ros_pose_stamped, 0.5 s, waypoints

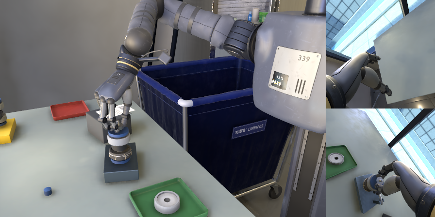R 524 -191 144, 0 -1 -100, 93 37 0, 19, tips 16 29 124, 24 62 125, 6 64 125, -10 42 56, -22 42 51. L 466 363 229, 0 0 -100, -100 0 0, 96, tips 15 12 123, 21 -106 124, 4 -106 125, -13 -107 122, -28 -104 102. Base. Camera 764 430 465, -48 -79 -39, -85 52 -1
right_pose: {position: {x: 0.5240, y: -0.1907, z: 0.1438}, orientation: {x: 0.559, y: 0.829, z: -0.005, w: 0.003}}
right_gripper: {position: 0.0187}
right_thumb: {thumb_x: 0.0155, thumb_y: 0.0292, thumb_z: 0.1242}
right_index: {index_x: 0.0237, index_y: 0.0621, index_z: 0.1252}
right_middle: {middle_x: 0.0063, middle_y: 0.0637, middle_z: 0.1252}
right_ring: {ring_x: -0.0100, ring_y: 0.0417, ring_z: 0.0564}
right_little: {little_x: -0.0217, little_y: 0.0416, little_z: 0.0511}
left_pose: {position: {x: 0.4656, y: 0.3628, z: 0.2293}, orientation: {x: 0.707, y: -0.707, z: 0.000, w: 0.000}}
left_gripper: {position: 0.0960}
left_thumb: {thumb_x: 0.0150, thumb_y: 0.0120, thumb_z: 0.1231}
left_index: {index_x: 0.0211, index_y: -0.1057, index_z: 0.1242}
left_middle: {middle_x: 0.0040, middle_y: -0.1062, middle_z: 0.1253}
left_ring: {ring_x: -0.0126, ring_y: -0.1069, ring_z: 0.1215}
left_little: {little_x: -0.0282, little_y: -0.1044, little_z: 0.1022}
base: {forward: 0.0000, left: 0.0000, turn_left: 0.000}

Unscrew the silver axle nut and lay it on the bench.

right_pose: {position: {x: 0.5255, y: -0.1905, z: 0.1437}, orientation: {x: 0.223, y: 0.975, z: -0.002, w: 0.002}}
right_gripper: {position: 0.0036}
right_thumb: {thumb_x: 0.0162, thumb_y: 0.0464, thumb_z: 0.1185}
right_index: {index_x: 0.0223, index_y: 0.0550, index_z: 0.1232}
right_middle: {middle_x: 0.0064, middle_y: 0.0556, middle_z: 0.1222}
right_ring: {ring_x: -0.0100, ring_y: 0.0437, ring_z: 0.0554}
right_little: {little_x: -0.0213, little_y: 0.0417, little_z: 0.0508}
left_pose: {position: {x: 0.4659, y: 0.3626, z: 0.2292}, orientation: {x: 0.707, y: -0.707, z: 0.000, w: 0.000}}
